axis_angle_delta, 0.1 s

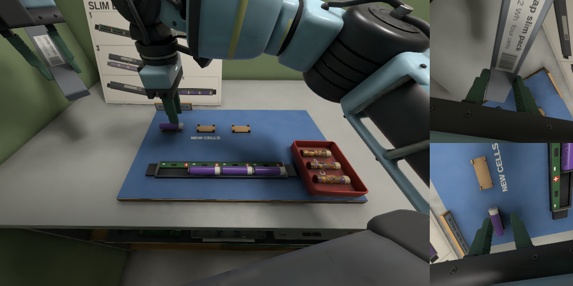R 540 15 84, -1 0 -100, -97 24 1, 30. L 616 230 179, 0 -1 -100, 48 -88 1, 39. Base. Head -13 49. Camera 238 -17 303, 64 -14 -75, -22 -98 0

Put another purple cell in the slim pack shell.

right position: 1.8 2.2 -1.2; rotation: 0.22 -0.89 0.41 1.2
left position: 0.0 0.0 0.0; gripper: 2.6
base: 0.0 0.0 0.0
